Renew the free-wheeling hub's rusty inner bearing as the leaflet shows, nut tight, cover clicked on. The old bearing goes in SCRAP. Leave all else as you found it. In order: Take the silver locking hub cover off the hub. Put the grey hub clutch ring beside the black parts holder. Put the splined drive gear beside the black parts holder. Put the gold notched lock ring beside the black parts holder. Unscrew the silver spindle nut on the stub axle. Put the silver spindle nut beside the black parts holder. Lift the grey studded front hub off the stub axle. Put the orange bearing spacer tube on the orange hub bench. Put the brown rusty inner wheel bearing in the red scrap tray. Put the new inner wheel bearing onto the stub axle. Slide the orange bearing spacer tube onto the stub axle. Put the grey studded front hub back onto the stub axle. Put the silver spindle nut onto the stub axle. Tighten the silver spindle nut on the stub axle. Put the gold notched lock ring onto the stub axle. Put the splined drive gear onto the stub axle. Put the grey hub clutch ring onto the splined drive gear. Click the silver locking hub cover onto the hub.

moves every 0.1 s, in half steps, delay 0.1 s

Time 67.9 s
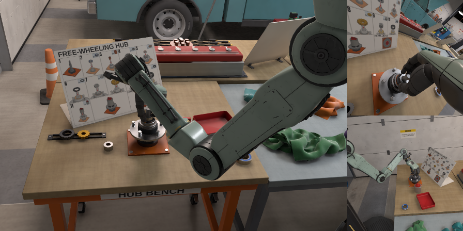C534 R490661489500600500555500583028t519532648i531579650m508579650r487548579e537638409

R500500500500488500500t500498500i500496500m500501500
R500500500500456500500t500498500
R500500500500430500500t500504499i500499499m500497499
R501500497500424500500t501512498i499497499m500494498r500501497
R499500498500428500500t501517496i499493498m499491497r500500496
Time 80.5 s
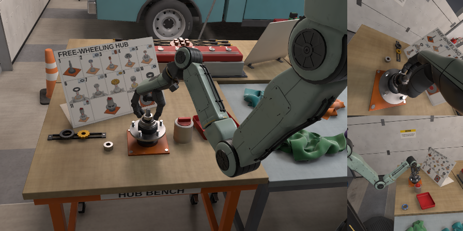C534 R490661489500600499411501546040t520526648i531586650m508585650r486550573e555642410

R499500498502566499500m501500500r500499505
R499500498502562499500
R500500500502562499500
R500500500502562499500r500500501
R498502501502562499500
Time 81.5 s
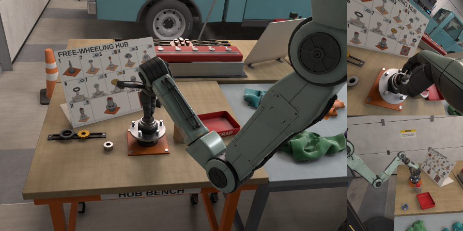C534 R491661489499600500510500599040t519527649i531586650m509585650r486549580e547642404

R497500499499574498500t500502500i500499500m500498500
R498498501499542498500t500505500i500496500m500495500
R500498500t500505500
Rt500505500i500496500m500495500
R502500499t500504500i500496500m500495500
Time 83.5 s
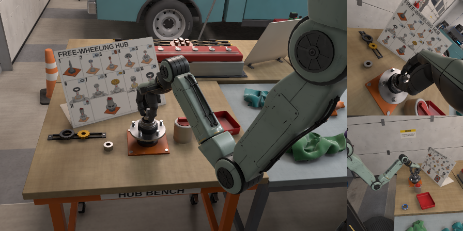C534 R490661489501600500439500579023t519535649i531577649m507577650r486550570e555644404

R500500500498438501500
R498500501498434501500
R497500499500432500500
R499500498500426500500
R500500500498422501500r500501499
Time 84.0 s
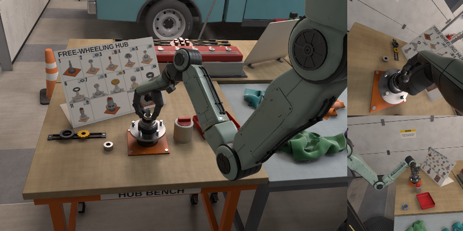C534 R490661489501600501403500526023t519534649i531577649m507577649r486551568e554640415

R500500500498418501500
R497500499498414501500
R500500500498434501500t500508498i500497499m500496499
R500500500498468501500t500501500i500501500m500500501r500499501
R499500498499490498500t500499500m500501500
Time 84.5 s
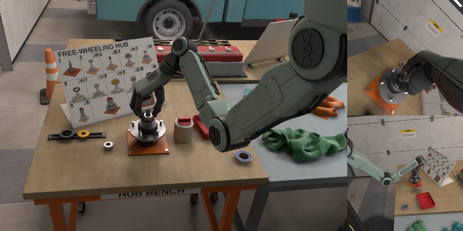C534 R490661489500600500407500464025t520534649i531578649m507577650r486551567e550632430

R499500498499496498500i500501500
R500502500500518500500t500499500i500501500m500501499
R500502500500556500500m500502500
R501500497500580500500t500496500i500505500m500505500
R501498497500586500500t500494499i500506500m500507500r500499505
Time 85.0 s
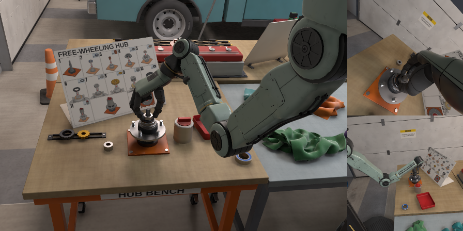C534 R490661489500600499400500497030t519530649i531580650m507580650r486551568e553637423

R499498498503584501500r500499506
R498500501503578501500t500498500m501503500r500499507
R499500503502574499500r500499506
R500500500502570499500r500499505
R499498498502566499500r500499504
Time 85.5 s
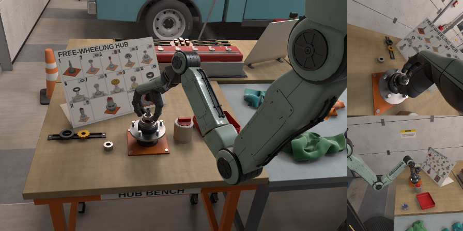C534 R490661489500600499425500566040t519526649i531585650m508585649r486549578e555643407

R500498500502562499500
R498500501502562499500
R498500501502562499500
R500500500502562499500
R500498500502562499500
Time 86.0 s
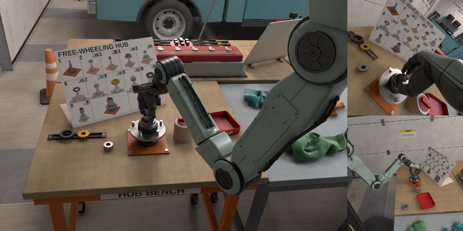C534 R490661489500600500470500595039t519526649i531585650m508585649r486548580e553644403

R500498500501566497500
R497500499499570498500
R496500500500574500500
R498498501499580498500
R500498500499566498500t500504500i500498500m500498500
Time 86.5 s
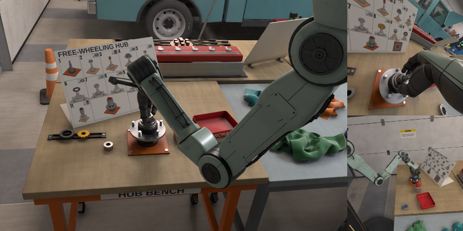C534 R490661488499600500543501590039t519526649i531585650m508585649r486548580e540639407

Rt500506500i500496500m500496500
Rm500496500
R503498501t500505500i500496500m500496500
Rt500501500i500496500m500496500
Rt500500499m500496500
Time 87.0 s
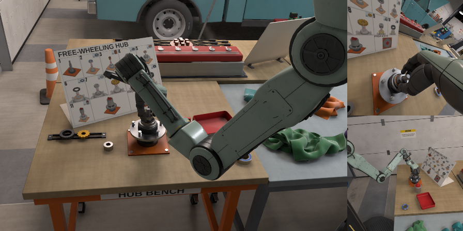C534 R490661489500600500555500584030t519531649i531580650m508580649r486548580e537638409

Rt500500499i500496500m500496500
Ri500496500m500496500
Rm500501500
Rt500502500i500501500m500499500
R500500500t501509498i499498499m500497498r500500498
Rt501513498i499496499m499494498r500500496
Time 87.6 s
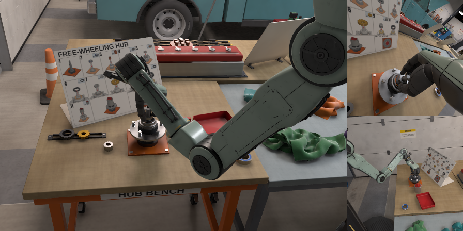C534 R490661489500600500555500584028t519530648i531577650m508577650r486548580e537638409

Rt501511498i499495499
Rt501511498r500500496
R500500500500496500500r500500497
R500500500500468500500r500500497
R503500501500436500500t500511498r500501497
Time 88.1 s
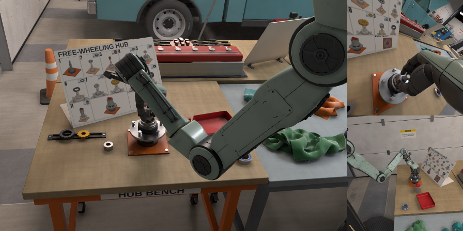C534 R490661489500600500551500586025t520532648i530576650m507576649r486548574e539639408

R503498501500426500500t500511497i500495498m500495498r500501497
R502500499502426499500t500513496i499494498m500494498r500501497
R501500502501430502500t499515496i499493498r500501497
R501498502501434502500m500493498
R501500502501438502500t499516496r500501498
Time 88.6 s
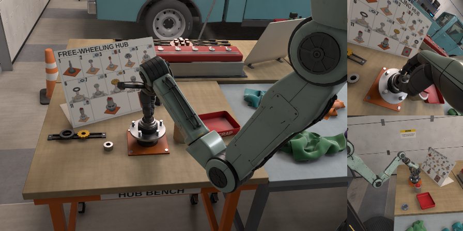C534 R490661489501600500485501599024t520532648i531575649m507575649r486550569e551644403

R501500502501440502500r500502499
R501500502501438502500
R501500502500438500500
R501500502498438501500
R501500502498438501500
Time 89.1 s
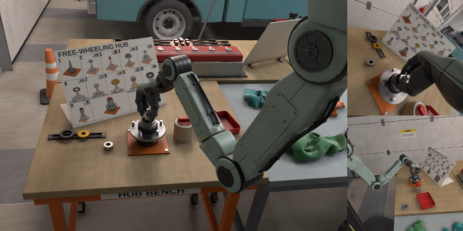C534 R490661489501600500432500574024t520532648i531575649m508575650r486552568e555643406

R501500502499434503500
R501500502499428503500
R501500502500424500500
R501500502500420500500
R501500502497416499500
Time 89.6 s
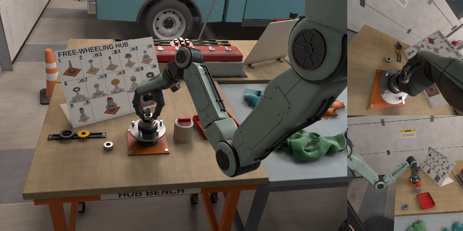C534 R490661489500600501402500522024t520533648i531576649m508576650r486552568e554640416

R501500502497416499500t499513497i499494499m500494498
R501500502498440501500t500505499i500498499m500498499
R501500502498474501500t500499500i500500499m500501500
R500500500499492498500i500501500
hold
